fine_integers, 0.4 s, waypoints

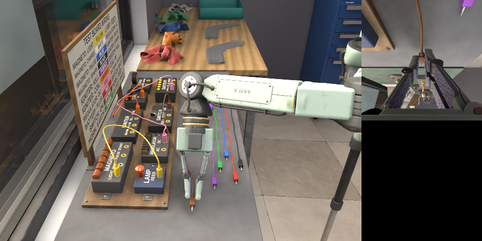R 701 287 52, 3 56 -83, -100 3 -1, 11. Base. Camera 697 854 594, 5 -85 -52, -100 -4 -2
70142,28692,5168,-18464,19037,5541,1081,0,0,0

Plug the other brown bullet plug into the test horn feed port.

73289,18346,16123,-22372,15919,1554,0,-3,0,0
